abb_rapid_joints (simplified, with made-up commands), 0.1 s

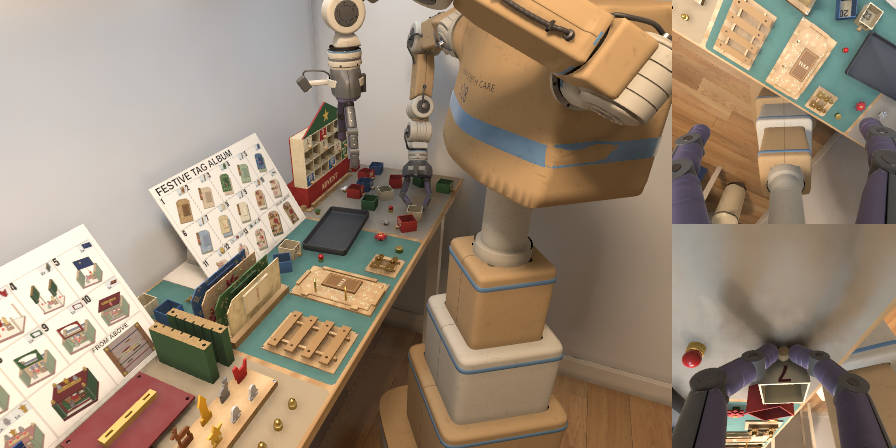R joints -27 85 -55 109 -1 1 -66, 80 -396 18, 12 41 -90, -91 41 6, 8, tips 0 -13 146, 0 12 148. L joints 123 -13 -101 75 -80 36 -91, 347 -11 380, 0 0 -100, 0 -100 0, 126, tips 0 75 146, 0 -74 147. Torso joints 624. Base. Camera 473 807 679, -10 -86 -49, -99 14 -5
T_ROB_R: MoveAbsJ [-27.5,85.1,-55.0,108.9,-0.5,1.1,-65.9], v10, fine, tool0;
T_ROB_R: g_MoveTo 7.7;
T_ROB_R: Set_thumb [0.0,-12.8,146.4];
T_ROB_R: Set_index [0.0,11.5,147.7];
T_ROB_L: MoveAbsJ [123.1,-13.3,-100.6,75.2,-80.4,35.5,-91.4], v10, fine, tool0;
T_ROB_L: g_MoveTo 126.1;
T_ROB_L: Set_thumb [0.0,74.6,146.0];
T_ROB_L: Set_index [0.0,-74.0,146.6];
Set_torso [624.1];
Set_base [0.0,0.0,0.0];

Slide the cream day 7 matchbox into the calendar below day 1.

T_ROB_R: MoveAbsJ [-27.5,85.1,-55.0,108.9,-0.8,1.2,-65.8], v20, fine, tool0;
T_ROB_R: g_MoveTo 0.0;
T_ROB_R: Set_thumb [0.0,-7.4,143.8];
T_ROB_R: Set_index [0.0,2.0,143.0];
T_ROB_L: MoveAbsJ [123.2,-13.4,-100.6,75.1,-80.4,35.6,-91.5], v10, fine, tool0;
Set_base [-0.1,0.0,0.0];
